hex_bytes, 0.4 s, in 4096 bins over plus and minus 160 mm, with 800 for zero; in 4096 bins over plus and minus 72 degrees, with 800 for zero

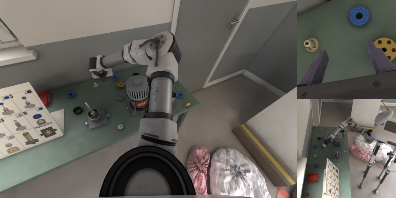R -287 500 593, -14 82 56, 97 0 25, 68. Base. Camera 597, 0 78 63, 100 0 0

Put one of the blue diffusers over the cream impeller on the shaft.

9248AF9687CC80284961B800800800
